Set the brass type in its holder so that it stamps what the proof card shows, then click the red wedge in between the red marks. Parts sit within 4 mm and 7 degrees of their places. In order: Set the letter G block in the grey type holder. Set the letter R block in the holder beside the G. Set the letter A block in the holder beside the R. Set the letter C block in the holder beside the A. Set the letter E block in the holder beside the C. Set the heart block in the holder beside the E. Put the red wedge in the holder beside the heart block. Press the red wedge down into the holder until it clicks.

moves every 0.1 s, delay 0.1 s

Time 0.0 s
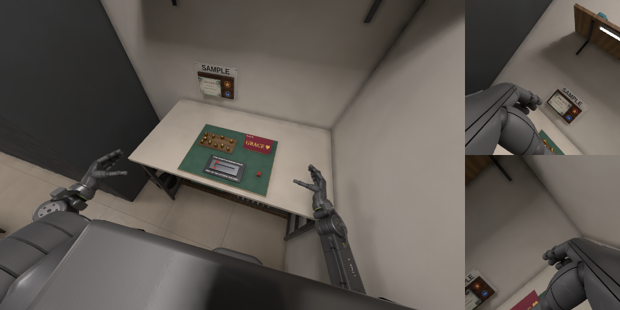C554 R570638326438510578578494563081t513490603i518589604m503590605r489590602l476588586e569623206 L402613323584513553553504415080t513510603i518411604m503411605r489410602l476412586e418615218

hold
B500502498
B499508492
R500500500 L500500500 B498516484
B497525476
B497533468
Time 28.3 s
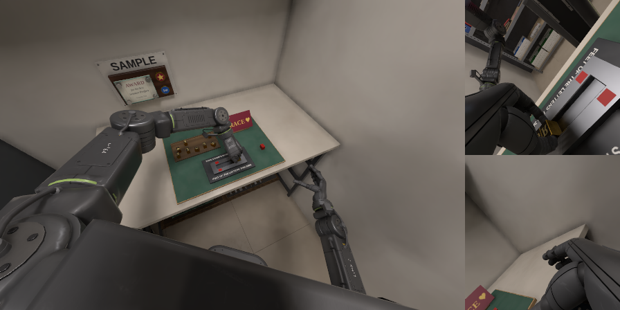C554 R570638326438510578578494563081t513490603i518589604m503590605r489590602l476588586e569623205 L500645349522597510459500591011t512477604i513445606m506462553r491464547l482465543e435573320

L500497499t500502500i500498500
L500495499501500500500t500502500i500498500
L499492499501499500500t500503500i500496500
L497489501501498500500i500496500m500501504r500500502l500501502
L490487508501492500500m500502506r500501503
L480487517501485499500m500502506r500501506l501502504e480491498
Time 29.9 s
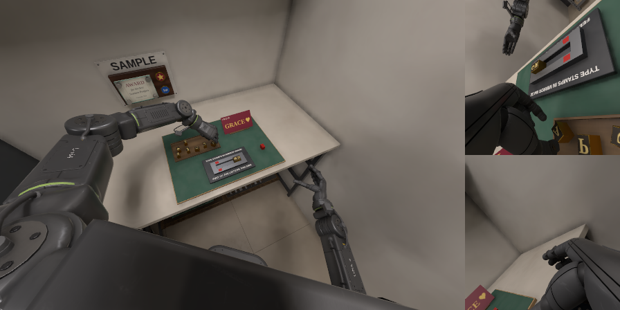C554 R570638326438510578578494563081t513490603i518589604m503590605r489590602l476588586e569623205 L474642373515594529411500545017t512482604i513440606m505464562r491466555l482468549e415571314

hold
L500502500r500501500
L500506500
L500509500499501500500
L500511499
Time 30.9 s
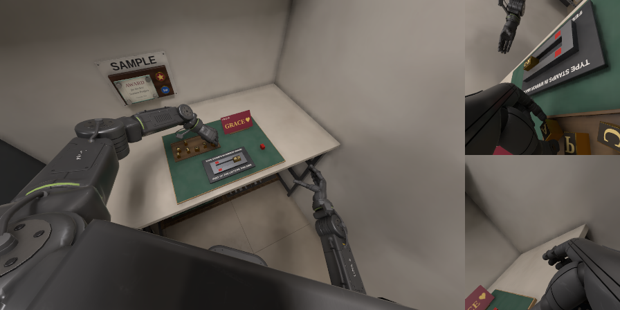C554 R570638326438510578578494563081t513490603i518589604m503590605r489590602l476588586e569623205 L474647374515595529411500545017t512482604i513440606m505464562r491467555l482467550e417574314

hold
Lt501496501i500506500
hold
Lt500496500i500506500
Lt500494500i500507500
Li501507500
Lt500497499i500505499
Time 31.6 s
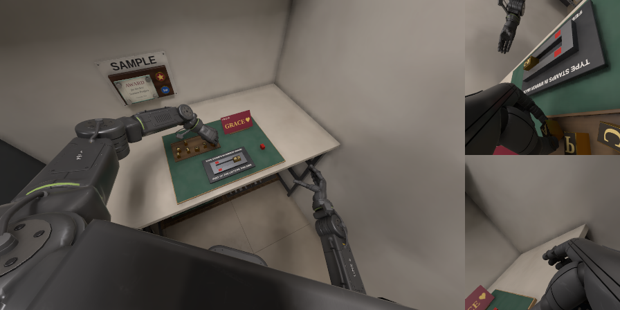C554 R570638326438510578578494563081t513490603i518589604m503590605r489590602l476588586e569623205 L474647374515595529411500545010t513478605i513445606m505464562r491467555l482467550e418574314

Lt501492498i502508497m500500498r500499499l501500498
Lt501488496i502511495m500500497r500500497
L501497499i502510496
L501491498t501487497i501512497m500500497r500500498l501500498
L505484493501504500500m500500497r500500498e496488502
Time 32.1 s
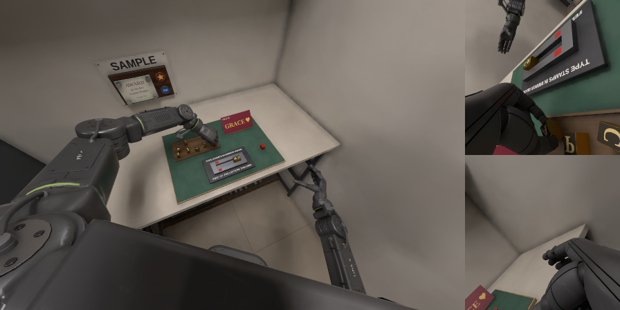C554 R570638326438510578578494563081t513490603i518589604m503590605r489590602l476588586e569623205 L474647374515595529411500545009t513477605i513447605m505464560r491466553l482467548e418574314

L512477484501511500500r500500498l500500498
L522477471500520500500i502513496m500500497r500500498l500500498
L533482459500530500500
L541491451499536500500m500500498r500500498l500500498
L544501447499539501500i502512496m500500498r500499498e525502510
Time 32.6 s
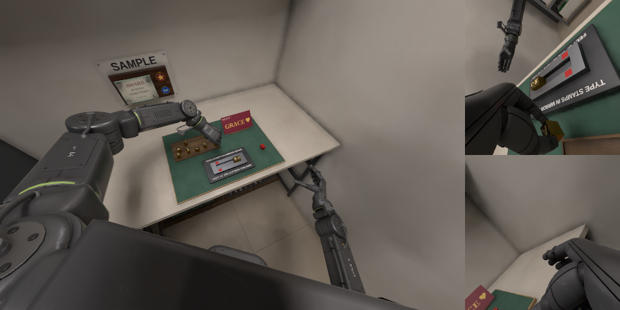C554 R570638326438510578578494563081t513490603i518589604m503590605r489590602l476588586e569623205 L481639366520594526422500562009t513477605i513447606m505463556r492467550l482467546e416570315

L539506453499535501500e527504509
L529507464500527500500e524504508
L518504477500517500500m500499499r500499499l500499499
L508502488500509500500
hold
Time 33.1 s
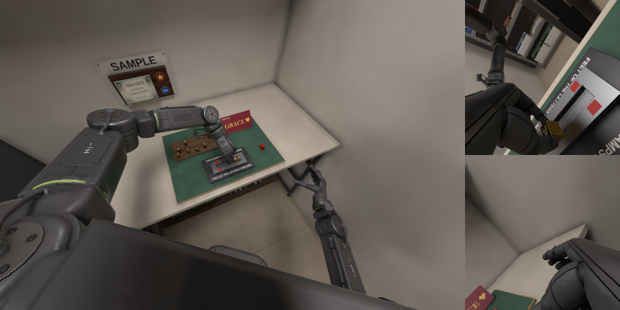C554 R570638326438510578578494563081t513490603i518589604m503590605r489590602l476588586e568623205 L495641348529595514458499591009t513477605i513447606m505463554r492465548l482467544e425570318

hold
Lr500499499l500499499
L500499499
L501499499500499500500
L501500498
L501501498500498500500
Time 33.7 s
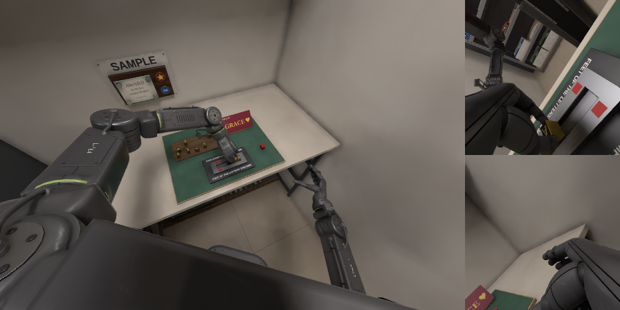C554 R570638326438510578578494563081t513490603i518589604m503590605r489590602l476588586e569623205 L497641347529595513460499592009t513477605i513447606m505462553r492464547l481465543e426571319

L500503498
L500504499
L500505499
L501506500
L501506500
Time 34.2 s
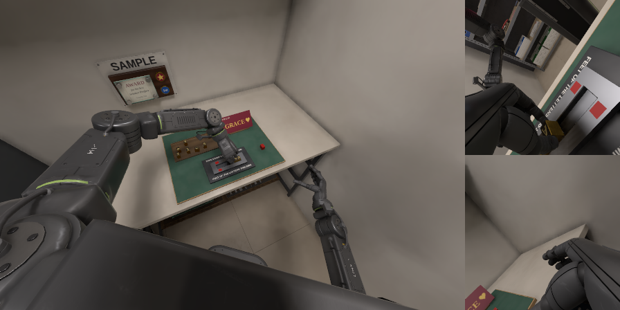C554 R570638326438510578578494563081t513490603i518589604m503590605r489590602l476588586e569623205 L497643347529595514459499591009t513477605i513447606m505462553r492464547l481465543e426572318

L501504499
hold
L500500499
hold
hold
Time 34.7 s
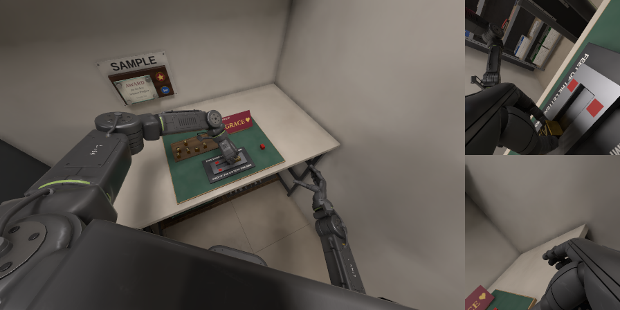C554 R570638326438510578578494563081t513490603i518589604m503590605r489590602l476588586e569623205 L497645347529595514459499591009t513477605i513447606m505462553r492464547l481465543e427573318

L500500499t501494498i501506498
Lt500499500i500500501
Lt500501500i500499500
L500498499t500501500i500498500
L499496499t500502500i500498499
L497492500500498500500t500503500i500497500
L489487504499491500500t500505500i500493500m500500502r500500502l500501503
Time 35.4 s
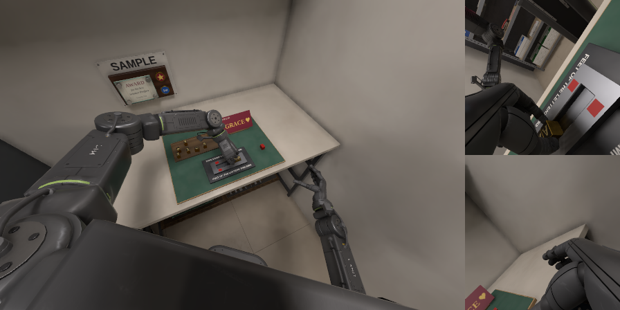C554 R570638326438510578578494563081t513490603i518589604m503590605r489590602l476588586e568623205 L497644347529595514459499591013t513480605i513445606m505462553r492464547l481465543e427573318

L479485508499482500500t500503500i500495500m500501506r500501503
L462486516499469501500m500502506r500502506l501502505e458488486
L448490522499457501500t500499499m500501506l500500503e448485479
L437495527498448502500m500500504r500500503e446485474
L433500529497444501500r500500502l500500501e450487471
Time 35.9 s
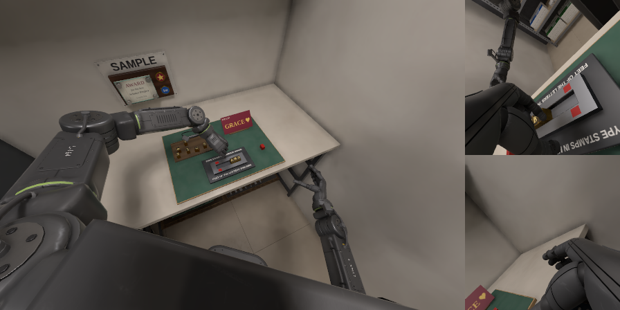C554 R570638326438510578578494563081t513490603i518589604m503590605r489590602l476588586e568623205 L483639353520595522426500567018t512482605i513439606m505464560r492466553l482466547e414569314

L435504528497445501500r500500502l501501502e459489473
L442507526498450500500l501501502e469491477
L456507520499462500500
L470506514499474500500l500500501
L484504507500486500500
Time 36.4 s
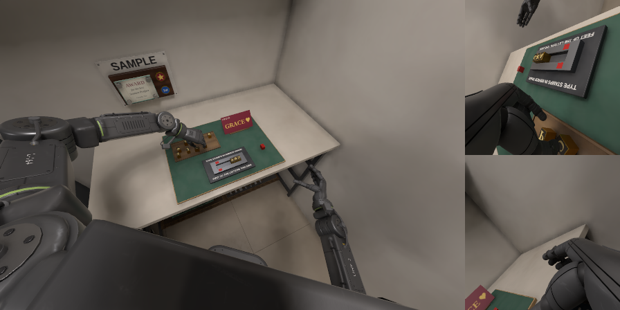C554 R570638326438510578578494563081t513490603i518589604m503590605r489590602l476588586e569623205 L458641365501597526400501501018t513482604i513439606m505464562r492466555l482467550e397564304

hold
L499500500
L500499499500500501500
hold
hold
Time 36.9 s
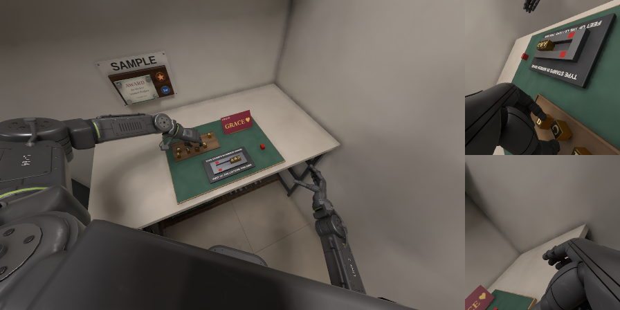C554 R570638326438510578578494563081t513490603i518589604m503590605r489590602l476588586e569623205 L455642366498597526400500493018t513482604i513439606m505464562r492466555l482467550e395563302

L501499499
hold
hold
L501499499
L502499499
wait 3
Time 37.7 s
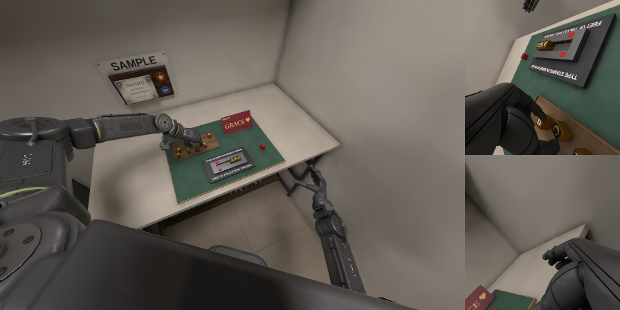C554 R570638326438510578578494563081t513490603i518589604m503590605r489590602l476588586e569623205 L455642366498597526400500493018t513482604i513439606m505464562r492466555l482467550e396563302

L500501498
L501505498500499500500
L501508498
L501510498
L500509498
L500508498
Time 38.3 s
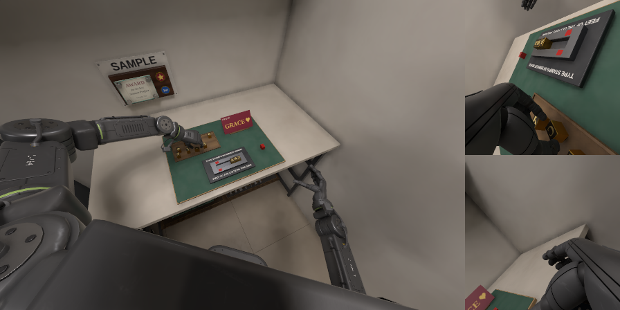C554 R570638326438510578578494563081t513490603i518589604m503590605r489590602l476588586e569623205 L455645366498597526400500492018t513482604i513439606m505464562r492466555l482467550e396564303

L500504499
hold
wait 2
Lt500496501i500507500
hold
Lt500496500i500507499
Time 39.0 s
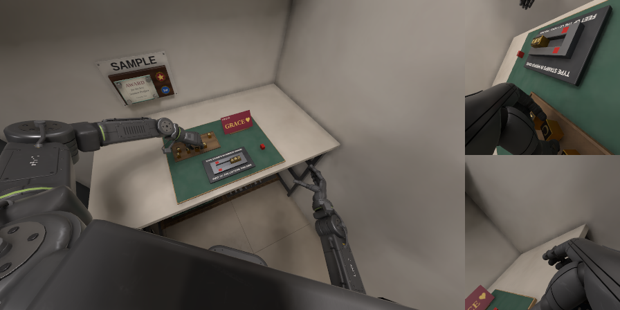C554 R570638326438510578578494563081t513490603i518589604m503590605r489590602l476588586e569623205 L455647366498597526400500492017t513481604i513440606m505464562r492466555l482467550e397566303

Lt500495500i500507500
Lt500495500i500505500
Lt500496499i500505499
Lt501491497i502509496m500500498r500500498l500500498
Lt501489497i502511496m500500497l501500498
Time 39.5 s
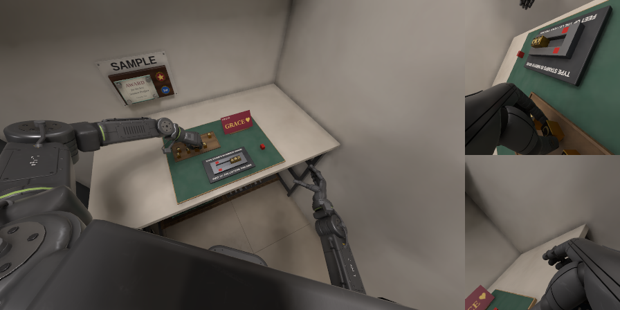C554 R570638326438510578578494563081t513490603i518589604m503590605r489590602l476588586e569623205 L455647366498597526400500492010t513478605i513447606m505464562r492466555l482467550e397566303

L501496499t501489497r500500497
L501491499t501487497i502511497m500500497l501500498
L503484497500496500500m500500497r500500498
L508478495500490500500r500500498l500500498
L513477493500483501500t501488497i501512496m500500497r500500498l500500498e498471503
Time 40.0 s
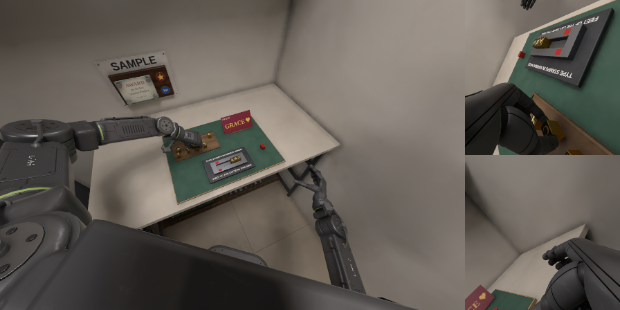C554 R570638326438510578578494563081t513490603i518589604m503590605r489590602l476588586e569623205 L455645366498597526400500491009t513477605i514447606m506463558r492466552l483467547e396564302

L516482491500479500500
L519488489500477500500t501489497m500500498r500500498l500500498
L520493488500475499500
L525496486500469500500m500499498r500499498l500499498
L529497486501460500500
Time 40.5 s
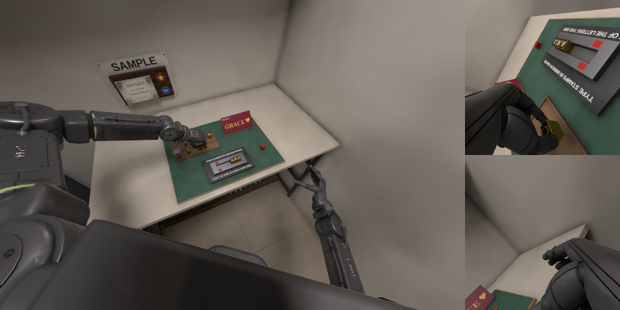C554 R570638326438510578578494563081t513490603i518589604m503590605r489590602l476588586e568623205 L461639362489597523407499462009t513477605i513447606m506463554r492466549l482467544e396556304

L534496485502452499500
L540496483503444499500
L543497481502440499500r499499499l500499500e555533530
L541499481501446499500e562514535
L535500482501456499500e573474542
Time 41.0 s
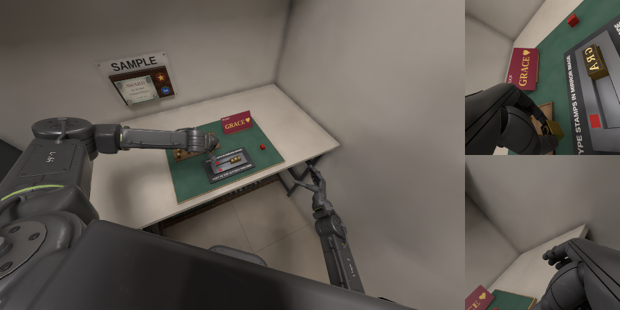C554 R570638326438510578578494563081t513490603i518589604m503590605r489590602l476588586e569623205 L476638355477597511454499411009t513477605i513447605m506462553r492465548l482466543e407569310

L528500485500463501500e582444541
L522501488501464502500e588436533
Re500500501 L520502490501462502500e589449519
L519503491501464502500e578467507
L516503492500471501500e557483501
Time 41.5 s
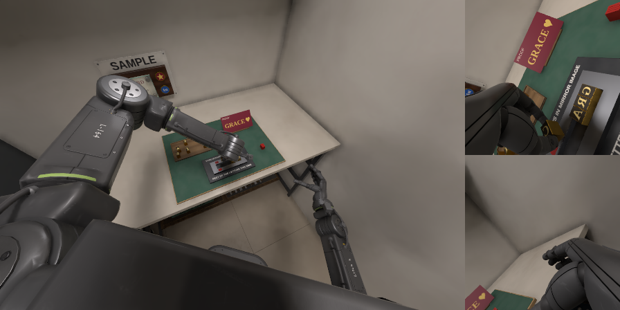C554 R570637326438510578578494563081t513490603i518589604m503590605r489590602l476588586e569623205 L489639348476597497513500401009t513477605i513447605m506462553r491464547l482465543e440552324

L511503494500481501500e535494499
Re500500501 Le518497499
hold
hold
hold
